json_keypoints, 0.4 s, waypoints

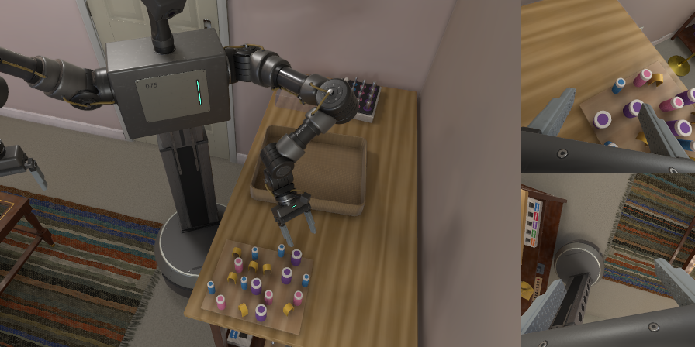R 432 -425 471, 0 0 -100, 0 -100 0, 110. L 587 286 173, 64 19 -75, 28 -96 0, 79. Base. Camera 1154 -25 1194, -63 19 -75, 29 96 1
{"right": {"points": [431.9, -424.9, 591.2, 431.7, -360.0, 471.2, 432.0, -490.0, 471.3]}, "left": {"points": [510.5, 263.3, 262.6, 600.9, 238.2, 173.0, 573.4, 333.2, 173.2]}, "base": [0.0, 0.0, 0.000]}

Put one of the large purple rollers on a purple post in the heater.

{"right": {"points": [431.9, -423.5, 591.8, 431.7, -358.9, 471.6, 432.0, -488.9, 472.0]}, "left": {"points": [509.8, 305.6, 225.0, 580.6, 255.4, 136.0, 595.3, 318.6, 135.7]}, "base": [0.0, -0.1, 0.000]}
